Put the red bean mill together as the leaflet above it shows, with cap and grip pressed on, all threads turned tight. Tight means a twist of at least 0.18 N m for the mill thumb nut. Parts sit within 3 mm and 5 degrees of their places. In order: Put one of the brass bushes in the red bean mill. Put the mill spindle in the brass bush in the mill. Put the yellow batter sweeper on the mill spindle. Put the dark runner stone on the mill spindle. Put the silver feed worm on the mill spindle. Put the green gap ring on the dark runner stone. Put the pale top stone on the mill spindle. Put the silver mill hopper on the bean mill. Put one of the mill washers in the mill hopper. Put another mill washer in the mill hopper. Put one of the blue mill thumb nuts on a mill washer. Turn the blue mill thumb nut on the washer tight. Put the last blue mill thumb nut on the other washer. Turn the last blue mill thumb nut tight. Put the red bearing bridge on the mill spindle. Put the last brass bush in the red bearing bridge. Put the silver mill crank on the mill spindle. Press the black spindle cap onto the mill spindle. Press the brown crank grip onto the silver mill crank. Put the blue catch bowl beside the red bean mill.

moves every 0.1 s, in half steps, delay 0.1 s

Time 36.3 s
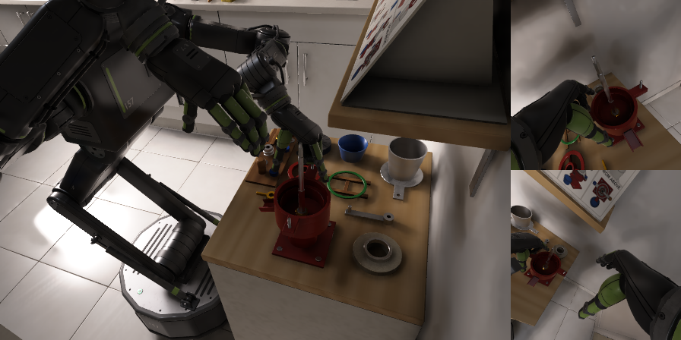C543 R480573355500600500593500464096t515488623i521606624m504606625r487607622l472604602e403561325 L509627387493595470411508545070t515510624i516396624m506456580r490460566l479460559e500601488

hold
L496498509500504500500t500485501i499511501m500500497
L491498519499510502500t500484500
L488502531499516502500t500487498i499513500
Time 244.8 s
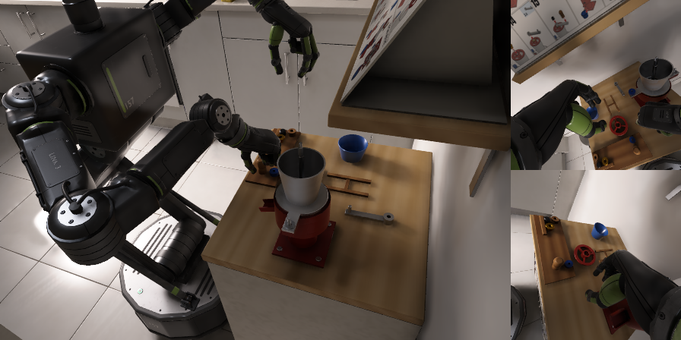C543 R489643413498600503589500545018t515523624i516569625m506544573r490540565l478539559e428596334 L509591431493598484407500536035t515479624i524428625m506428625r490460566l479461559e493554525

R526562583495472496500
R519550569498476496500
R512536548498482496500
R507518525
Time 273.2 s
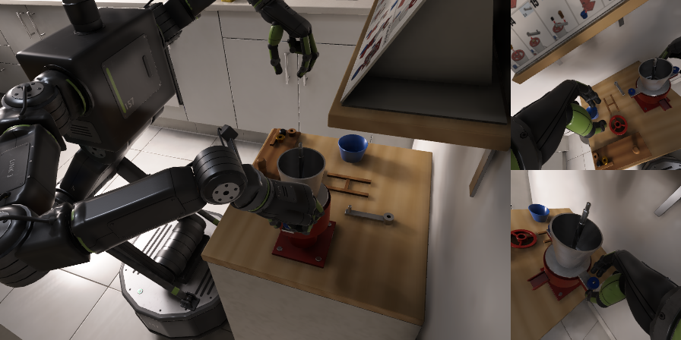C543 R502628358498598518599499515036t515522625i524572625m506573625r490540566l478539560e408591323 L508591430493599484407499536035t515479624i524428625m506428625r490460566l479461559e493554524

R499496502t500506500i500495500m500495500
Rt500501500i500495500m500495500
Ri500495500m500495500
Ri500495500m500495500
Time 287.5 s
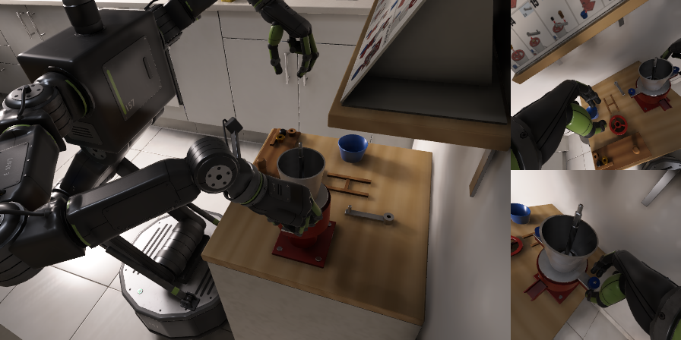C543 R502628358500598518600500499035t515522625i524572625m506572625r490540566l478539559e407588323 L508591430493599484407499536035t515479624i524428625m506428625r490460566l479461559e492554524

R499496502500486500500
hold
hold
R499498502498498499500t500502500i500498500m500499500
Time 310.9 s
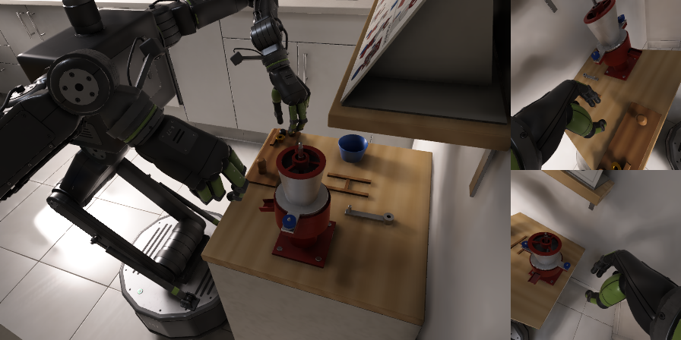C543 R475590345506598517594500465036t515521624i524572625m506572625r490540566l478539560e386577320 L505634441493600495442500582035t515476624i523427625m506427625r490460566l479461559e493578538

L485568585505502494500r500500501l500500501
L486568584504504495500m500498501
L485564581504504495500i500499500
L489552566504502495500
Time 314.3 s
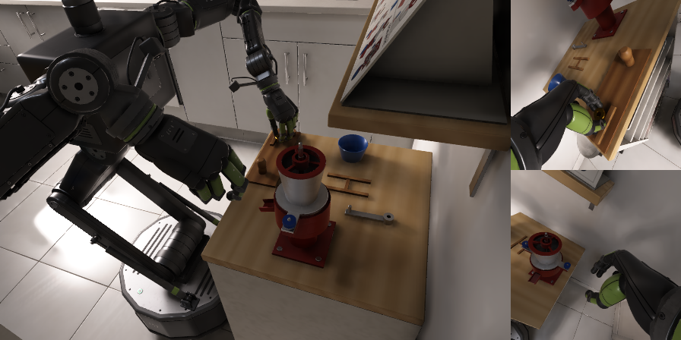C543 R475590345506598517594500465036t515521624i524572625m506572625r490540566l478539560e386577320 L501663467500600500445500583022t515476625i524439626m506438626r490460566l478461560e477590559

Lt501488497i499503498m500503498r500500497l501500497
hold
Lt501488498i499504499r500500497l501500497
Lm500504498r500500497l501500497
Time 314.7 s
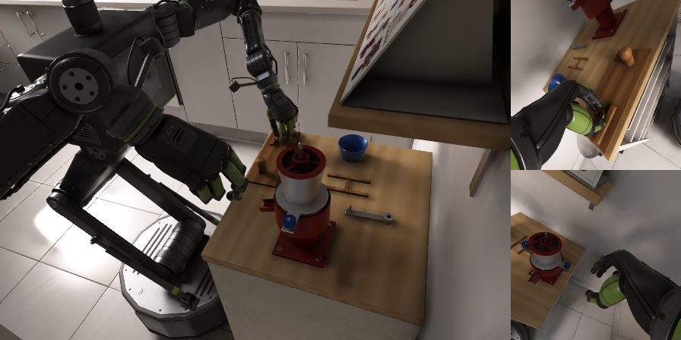C543 R475590345506598517594500465036t515521624i524572625m506572625r490540566l478539560e386577320 L501663467500600500445500583021t515475625i524439626m506438626r490460563l479461557e477590559

hold
Lr500500497l500499498
L500490500
L501466498500498500500
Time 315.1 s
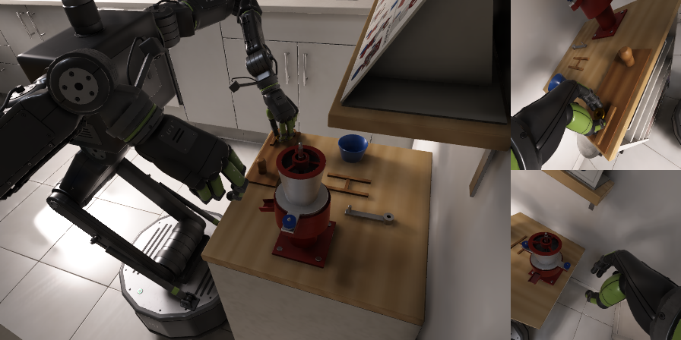C543 R475590345506598517594500465036t515521624i524572625m506572625r490540566l478539560e386577320 L501663467500600500445500583021t515474625i524439626m506438625r490460560l479460554e477590559

L502444484i499505499r500499498l500499499
L502434457500496500500t500496499m500502500
L504432434500494500500t500498499i500502499l500499499
L504444436500494500500t499500502i501503501m500502502r500501508l500502507
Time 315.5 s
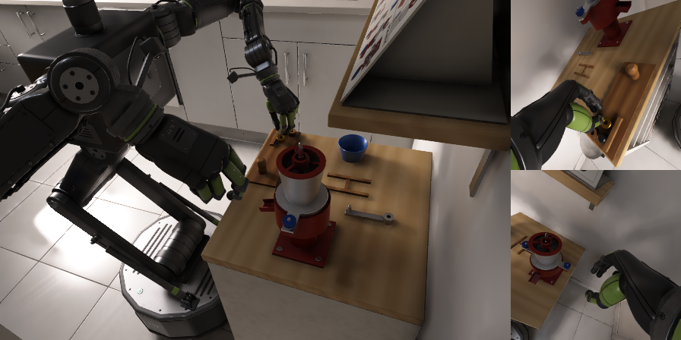C543 R475590346506598517594500465036t515521624i524572625m506572625r490540566l478539560e386577320 L502652461500600500443500582006t516464623i523444625m506442624r490459558l479459553e479587557

L502470464i501502501m500502501
Lt499499501i501502501m500503501
Lt500494500i500504500m500505500
L498500506500498500500t500507500i500491500m500492500
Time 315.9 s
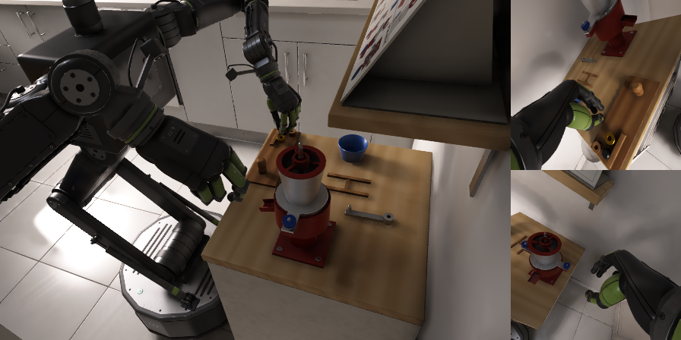C543 R476590345506598517594500465036t515521624i524572625m506572625r490540566l478539560e386577320 L502647454500600501441499581003t515463625i524447626m506445625r490460566l478461560e485585550

L498506513500490500500t500518500i500480500m500482500
L495514524498480499500m500482500
L494522535498472499500
L495526541498468499500
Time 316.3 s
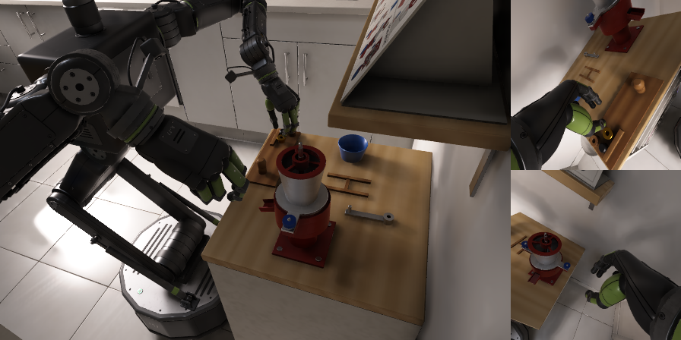C543 R476590345506598517594500465036t515521624i524572625m506572625r490540566l478539560e386577320 L502649457500600500433500574034t515478625i524429626m506429625r490460566l478461560e484586551

L497526542498466499500t500501500
L494524538498468499500
L495520531500476497500
L496514522501484498500
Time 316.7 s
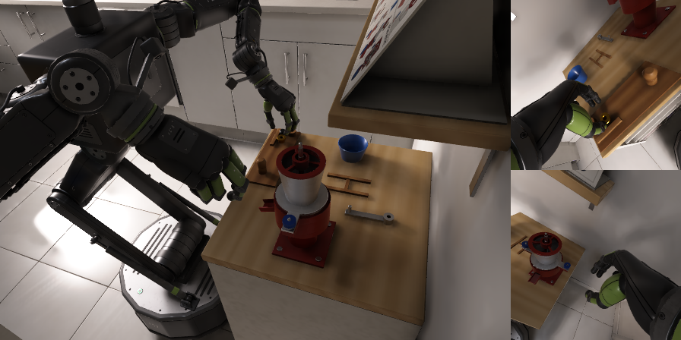C543 R475590345506598517594500465036t515521624i524572625m506572625r490540566l478539560e386577320 L501655466501600499417502556038t515480625i524427626m506427625r490460566l478461560e480590556

L499506512500492500500
L498502503500496500500
hold
hold
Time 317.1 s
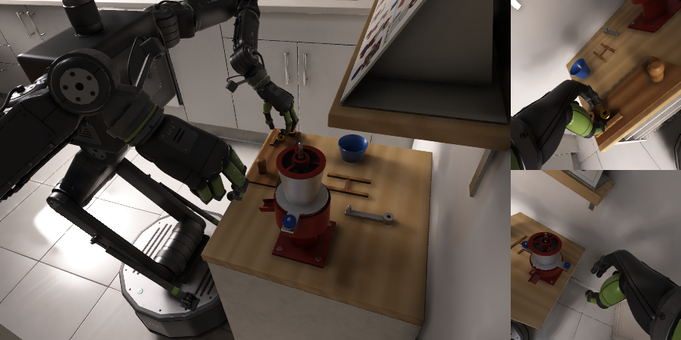C543 R475590345506598517594500465036t515521624i524572625m506572625r490540566l478539560e386577320 L501656468502600499414502551038t515480625i524427626m506427625r490460566l478461560e479591557

hold
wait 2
L504514498
L508528496
L507534498
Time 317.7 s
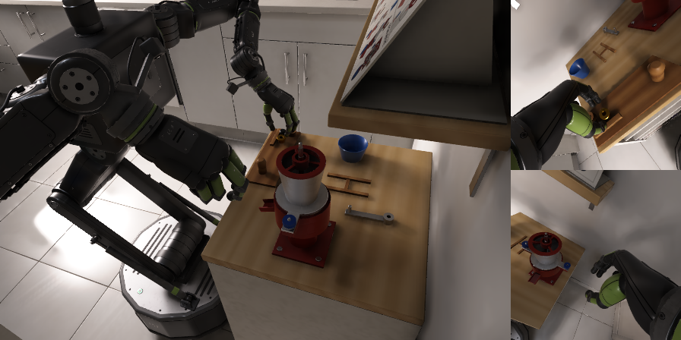C543 R475590345506598517594500465036t515521624i524572625m506572625r490540566l478539560e386577320 L502658467502600499414502551038t515480625i524427626m506427625r490460566l478461560e480592556

L503530500
L499516502
L497504500
hold
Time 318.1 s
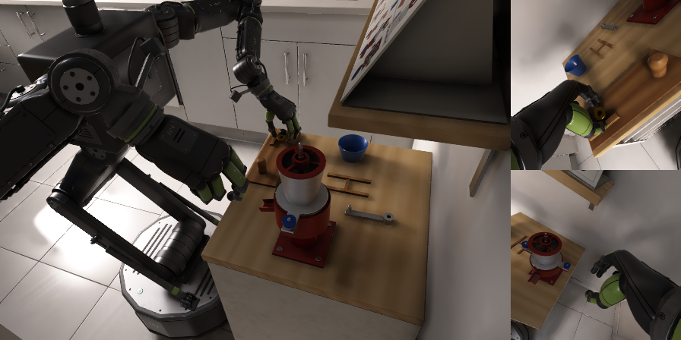C543 R475590345506598517594500465036t515521624i524572625m506572625r490540566l478539560e386577320 L502663467502600499414502552038t515480625i524427626m506427625r490460566l478461560e481594555

hold
Lt501494500i500507500m500505500
L499500502
L499498502t501494500i500507500m500505500
Lt500494500i500507500m500505500
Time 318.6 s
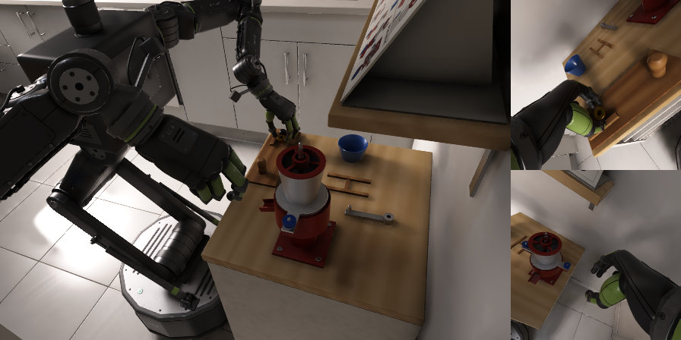C543 R475590345506598517594500465036t515521624i524572625m506572625r490540566l478539560e386577320 L502663467501600499414502552029t515476625i524433626m506431625r490460566l478461560e481594555

Lt500495500i500507500m500505500
Lt500499500i499502500m500505500
Li499501499m500505500
Lm500503500
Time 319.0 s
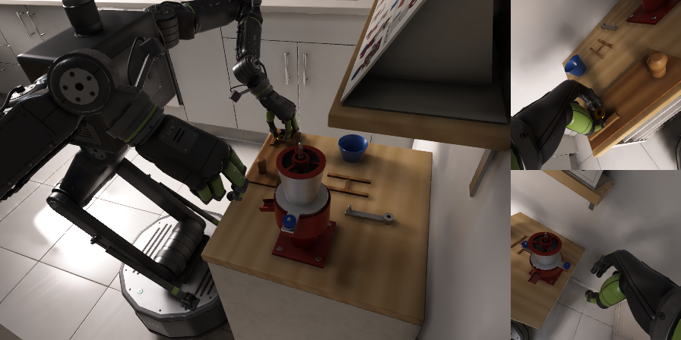C543 R475590345506598517594500465036t515521624i524572625m506572625r490540566l478539560e386577320 L502663467502600499414502552023t515475625i524437626m506437626r490460566l478461560e481594555

Lt501491498i499507498m500501499r500500499l500500499
Lt501487497i499509498m500503498r500500497l501500497
Lt501487497
Lr500500497l501499497
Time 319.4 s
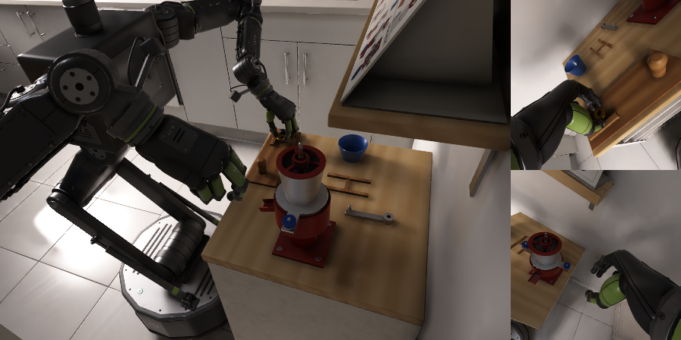C543 R475590345506598517594500465036t515521624i524572625m506572625r490540566l478539560e386577320 L502663467502600499414502552021t514473625i524438626m506437625r490460564l479461558e481594555

Lm500504498r500500497l501499497
Lr500500497
hold
Lt503487497r500500497l500500498
Ll500500498
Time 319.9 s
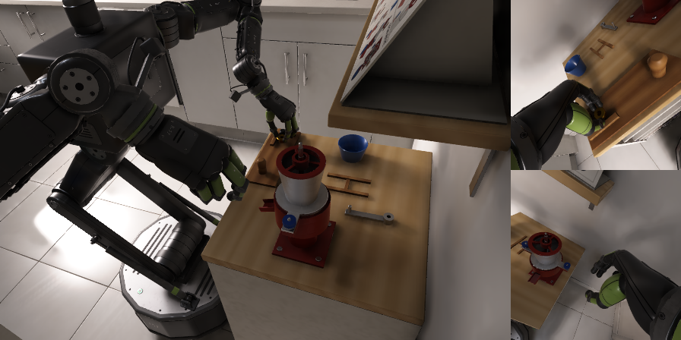C543 R475590345506598517594500465036t515521624i524572625m506572625r490540566l478539560e386577320 L502663467502600499414502552020t514473625i524438626m506438625r491460561l480460555e481594555

L500500500t503488497r500499497l500500498
L505500496l500499498
L511500495
L512498494t502489498m500503499r499499499e510492490
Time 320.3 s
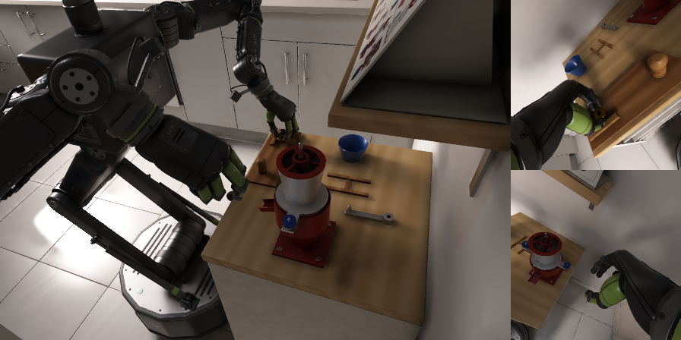C543 R475590345506598517594500465036t515521624i524572625m506572625r490540566l478539560e386577320 L503663466502600499414502551020t515473624i524438626m506438625r491460557l479460552e481594554

L512498494t501492499i499505499l500499500
L508500496t500497500i500502500m500501500r500499500l500500501
Lt500501500i500499500m500499500r501501501l500501500
Lt500503499i500496499m500496500
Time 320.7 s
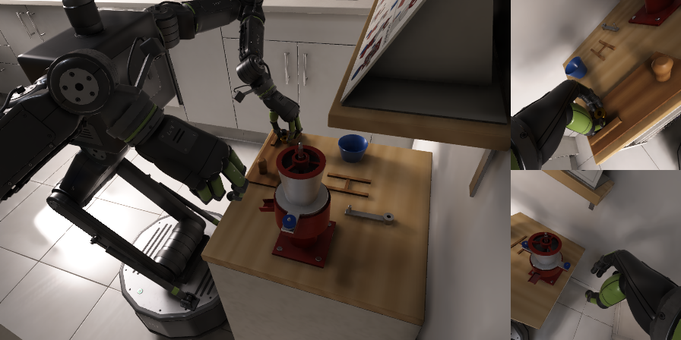C543 R475590345506598517594500465036t515521624i524572625m506572625r490540566l478539560e387577320 L505663465502600499414502552020t515473625i524438626m506438625r490459557l479459552e482593553

Lt500505499i500494499m500494500
Lt500505499i500490499m500492500r500501502l500500503
Lt500502500i500494500m500495500r499499505l500501503
Lt501499500r499500505l500499504
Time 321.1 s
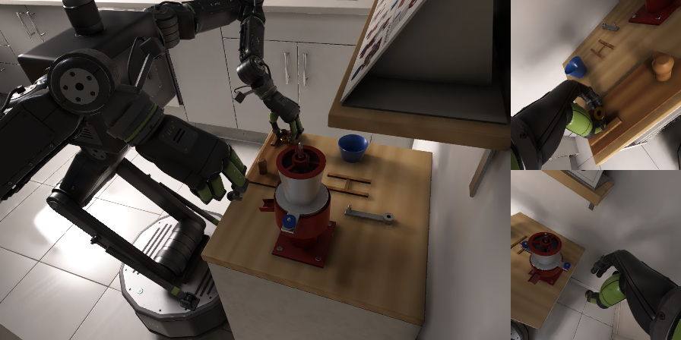C543 R476590345506598517594500465036t515521624i524572625m506572625r490540566l478539560e387577320 L505663465502600499414502552031t514478624i524432625m506432625r491460558l478460552e482593553

Li499501500r499501503l501501505
L499502502r500500502
L500506503502502501500t500495500i500505500m500504500r500500503l500501503
Lt500496500
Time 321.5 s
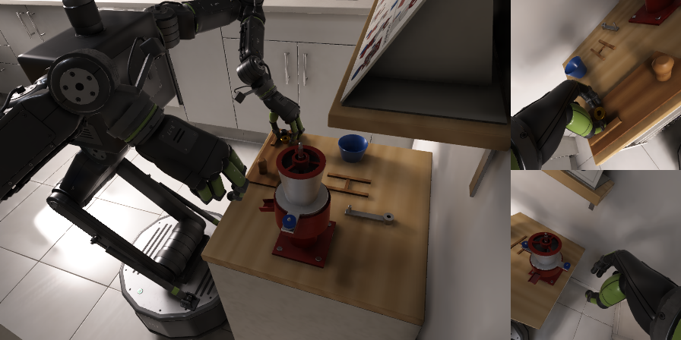C543 R475590345506598517594500465036t515521624i524572625m506572625r490540566l478539560e387577320 L505663465502600499414502552033t515477624i524430625m506430625r490461563l479461558e482593553

Lt500497500i500504500
Lt500497500i500505500m500504500
Lt500497500i500505500
Lt500501500i499500500m500504501
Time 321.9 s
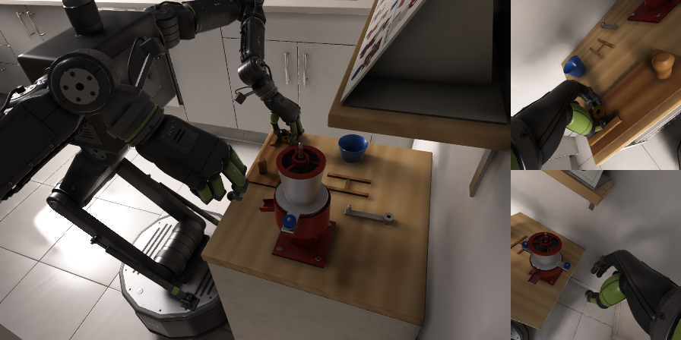C543 R476590345506598517594500465036t515521624i524572625m506572625r490540566l478539560e387577320 L505664465501600500415501552024t515474624i524434625m506434625r490460566l478461559e483593553

Lm500504500
Lt500499500i500502500m500499500
Lt500493499i500505499m500500499r500499499
Lr500500497l501499498
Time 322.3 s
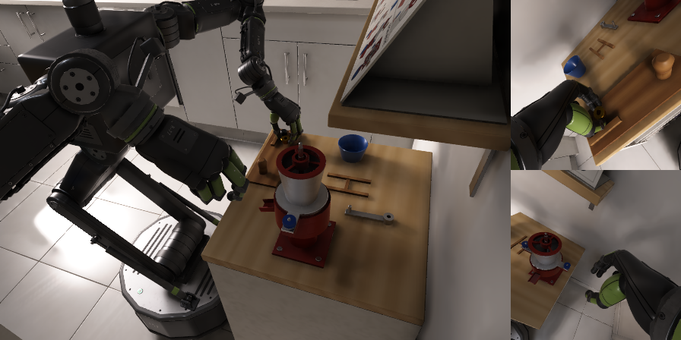C543 R476590345506598517594500465036t515521624i524572625m506572625r490540566l478539560e387577320 L505664465501600500415501552024t515475624i523435626m506437625r490460566l478461559e483593553

Lt500495499
Lr500500497l501500497
Lt501495499m500502499l500500498
Lr500499498l500500498
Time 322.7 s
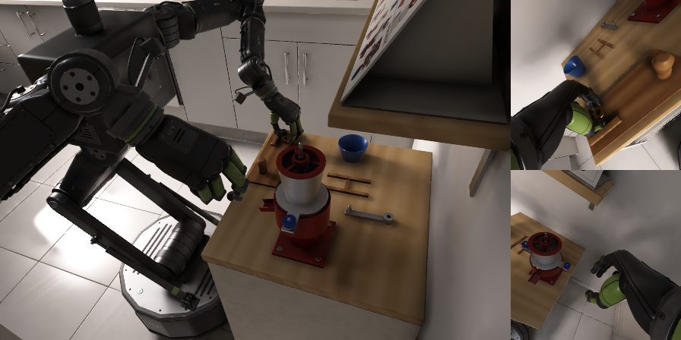C543 R476590345506598517594500465036t515521624i524572625m506572625r490540566l478539560e387577320 L505664465501600500415501552022t514473624i524436625m506436625r490460563l479460557e483593553

Lm500502500l500499498
L500496500r500499498
L498486499
L497476500
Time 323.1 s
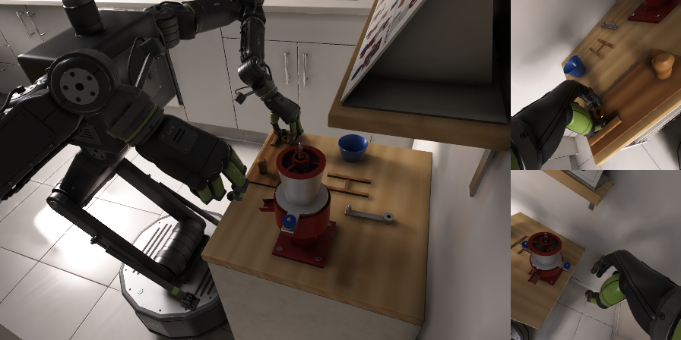C543 R476590345506598517594500465036t515521624i524572625m506572625r490540566l478539560e387577320 L505664465501600500415501552022t515473624i524436625m506437625r490459560l479460555e483593553

L497470500
L499464494
L501452471498502499500
L503440448
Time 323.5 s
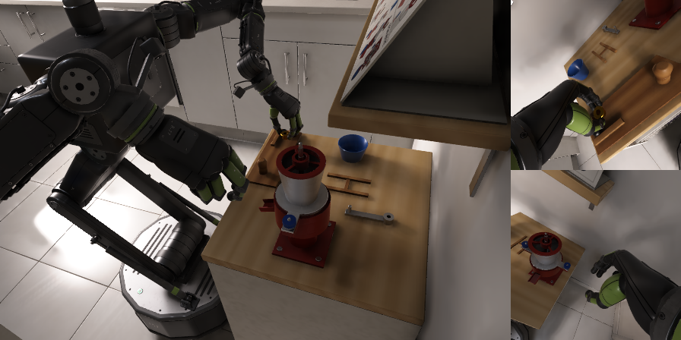C543 R475590345506598517594500465036t515521624i524572625m506572625r490540566l478539560e387577320 L505658465501600500415501552022t515473624i524436625m506437625r490459560l479460554e482591553

L503432428501504498500
L504430416501506498500
L504430414500506500500e546462417
L504428414e542456412
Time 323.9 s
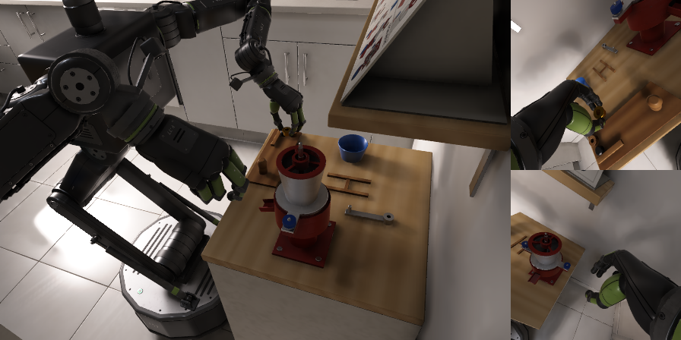C543 R476590345506598517594500465036t515521624i524572625m506572625r490540566l478539560e387577320 L506645451502600500416502555022t515473624i524436625m506437625r490459560l479460554e491587541

L504428414500504500500t502494499e534458416
L505428412498504499500
L503432415500504500500
L503426415498504499500
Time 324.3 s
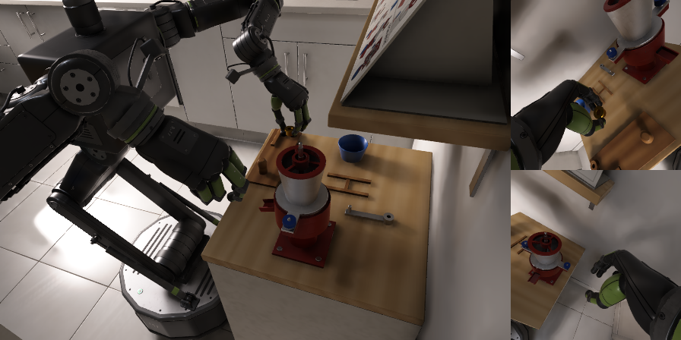C543 R475590345506598517594501465036t515521624i524572625m506572625r490540566l478539560e386577320 L507631432502600500418501557022t516473624i524436625m506437625r490459560l479460554e499578523

L504428416498506499500
L504430416e502460420
L504430416498504499500e496458418
L505426415498504499500
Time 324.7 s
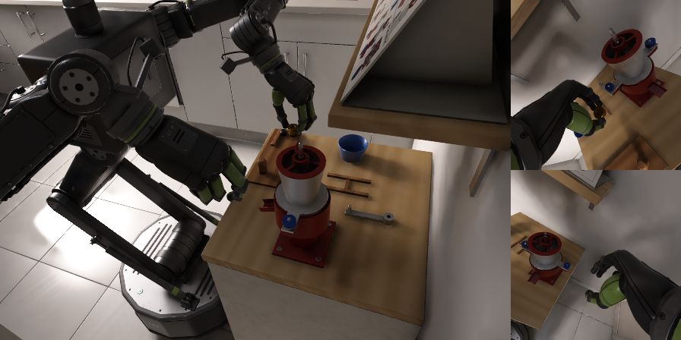C543 R475590345506598517594500465036t515521624i524572625m506572625r490540566l478539560e386577320 L508616413502600500420501560022t516473624i524436625m506437625r490459560l479460554e501570505

L504428416498504499500
L503428418498504499500
L505428419498504499500
L505432419498504499500
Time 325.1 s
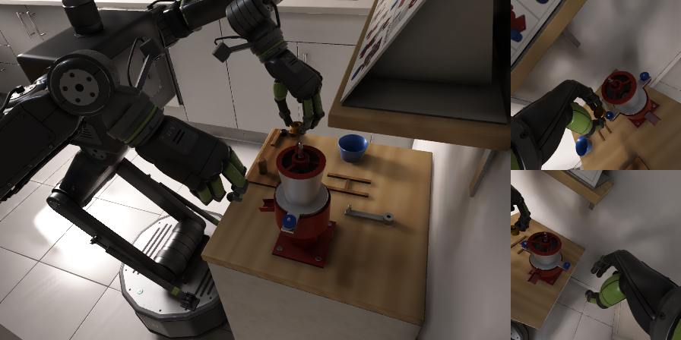C543 R475590345506598517594500465036t515521624i524572625m506572625r490540566l478539560e386577320 L509600394502600500422502563022t516473624i524436625m506437625r490459560l479460554e498562487

L503442428498504499500i499504499m500502499
L503462445498504499500t500493499r499499499l500500499
L502492470t500492498i499505499
L501516488r500499498l500499498e495504486
